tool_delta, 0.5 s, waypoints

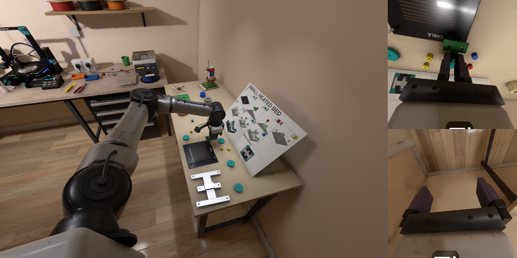R 218 525 -141, 0 100 0, -30 0 95, 94. L 108 602 550, 0 100 0, -24 0 97, 13. Base. Head 73 45. Camera 1463, 0 70 71, 100 0 0

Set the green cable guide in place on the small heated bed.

R500500500500500501500 L500500507500500500488 B500500500
